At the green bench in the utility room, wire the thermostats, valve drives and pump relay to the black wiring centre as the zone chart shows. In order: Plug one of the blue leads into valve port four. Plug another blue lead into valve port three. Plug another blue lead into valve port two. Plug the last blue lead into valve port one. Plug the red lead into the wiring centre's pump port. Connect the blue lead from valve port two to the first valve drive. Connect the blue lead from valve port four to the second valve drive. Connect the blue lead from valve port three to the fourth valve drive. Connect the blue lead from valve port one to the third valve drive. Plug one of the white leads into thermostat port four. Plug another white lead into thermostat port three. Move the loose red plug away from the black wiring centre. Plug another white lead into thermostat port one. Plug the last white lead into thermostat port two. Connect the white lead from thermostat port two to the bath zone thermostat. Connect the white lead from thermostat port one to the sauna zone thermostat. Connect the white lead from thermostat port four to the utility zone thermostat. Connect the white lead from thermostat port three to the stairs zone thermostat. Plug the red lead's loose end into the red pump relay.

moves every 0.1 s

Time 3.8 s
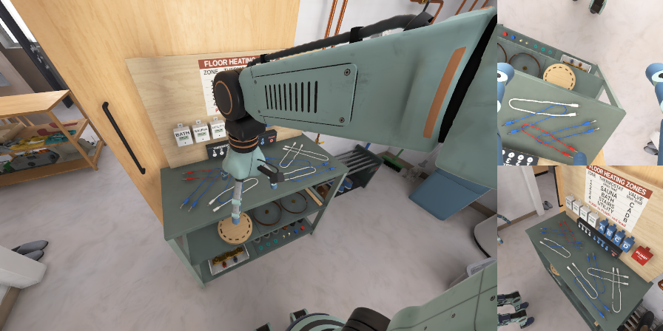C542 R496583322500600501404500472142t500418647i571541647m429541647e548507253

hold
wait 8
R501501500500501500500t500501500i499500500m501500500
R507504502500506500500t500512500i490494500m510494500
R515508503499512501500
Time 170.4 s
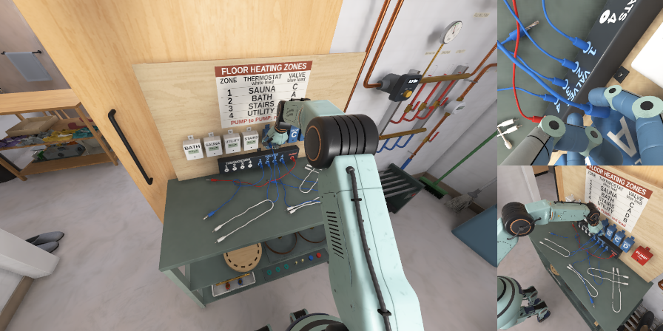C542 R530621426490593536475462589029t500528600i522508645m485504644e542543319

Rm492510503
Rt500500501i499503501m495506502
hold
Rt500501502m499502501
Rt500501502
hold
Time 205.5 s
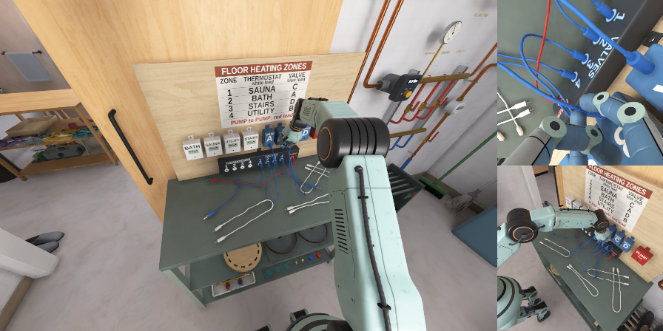C542 R548621429490593536475463589017t500529602i510503646m491503645e549545322

R497498506
R496500507
R497501508
R498502509
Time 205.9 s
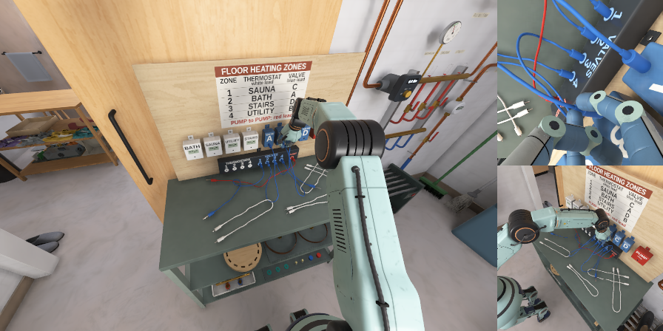C542 R547621430490593535475463589016t500529602i510498644m491498644e549547323

R498502510
R499501511i497509501m503509501
R499500512m502510502
R498499512i495510501m503510501
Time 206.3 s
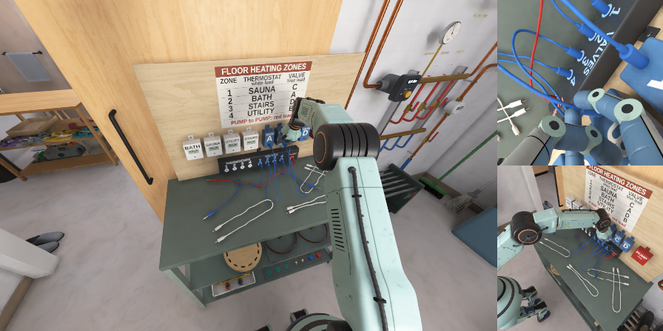C542 R547621433490593535475463589017t500529602i511496644m492497643e549550325

R497499511t500499498i493509500
R496498509
R495498510
R494500511
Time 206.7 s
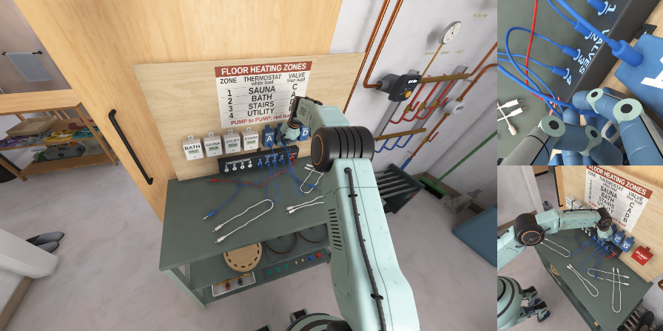C542 R546621434490593535475464590018t500528600i510494643m491495642e549553327

R495501512
R496502512t500500501
R497502512
R499502511t500501502i495512502
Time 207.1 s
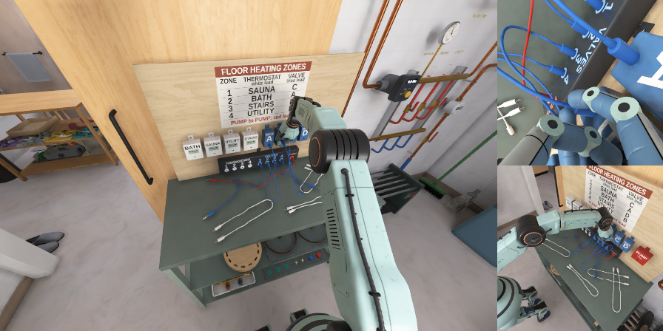C542 R546621436490593535475464590022t500528601i510489641m491490640e549555329

R498501510m503513503
hold
Rt500499497
Rt500497499
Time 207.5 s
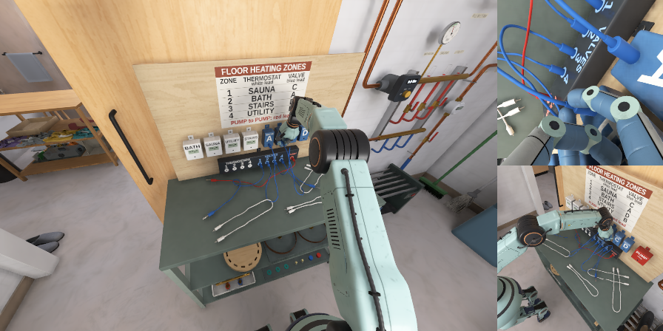C542 R546621436490593535475463590022t500528602i511488641m491490640e549555329

R497500509t500495501
Rt500499498
Rt500502499
R498500505
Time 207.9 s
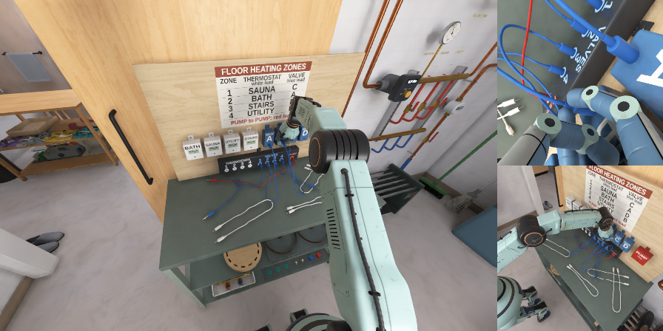C542 R546621436490593535475464590022t500526600i511488641m491489639e549555329

R499500501
R500501498
R501500496
R502500495t500501502
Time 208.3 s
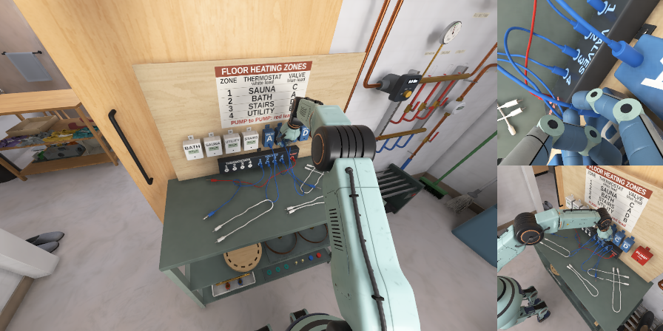C542 R546621434490593536475463589017t500527600i510495643m490496642e549551326

R502500494t500500499i494507500m505508501
Ri493505499m506505499
Ri492503497m507504498
Ri491503497m508504498
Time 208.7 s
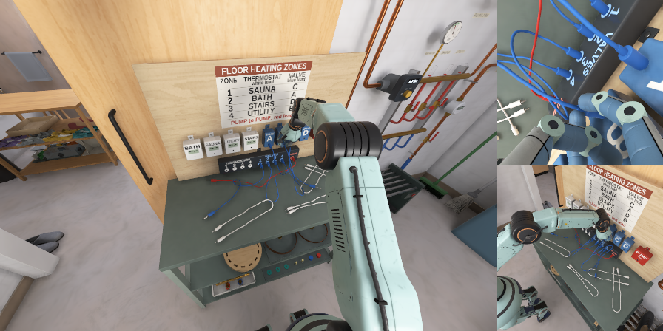C542 R547621432490593536475463589015t500527599i510501645m491502644e549548324

Rt500500501i490504497m508505498
Ri507504499m493504499
Rt500501502
R500499501t500501502i508503499m492503499
Rt500501502i507504499m493503499
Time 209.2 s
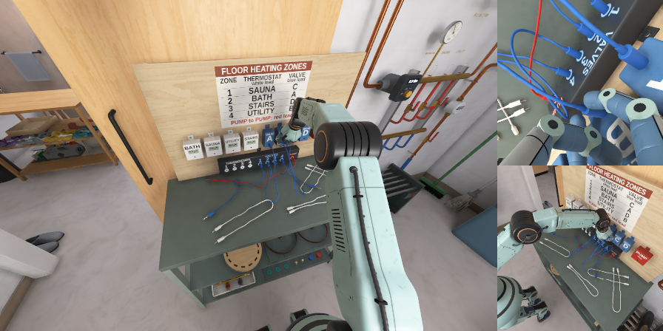C542 R547621432490593536475463589025t500528601i517504644m485505643e549548324

Ri508505500m491505501
Rt500500499i506507502m493506503
Rt500499498i503506503m496505504
hold
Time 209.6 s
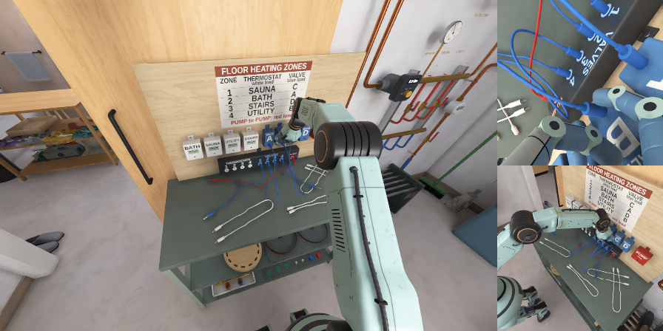C542 R547621432490593536475463589037t500528600i523511646m477512646e549548324

Ri499501501m501501501
hold
Ri499500500
Rt500501501
Rt500501502
R500499500t500501502
R500492498
R501485495
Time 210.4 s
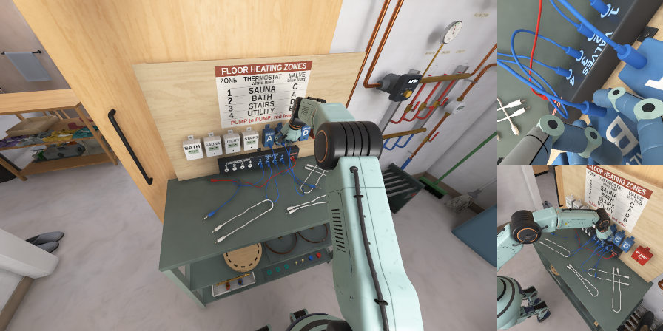C542 R547619431490593536475463589036t500529602i522512646m478512646e549548323

R504481488
R506480480
R509482472
R510486467
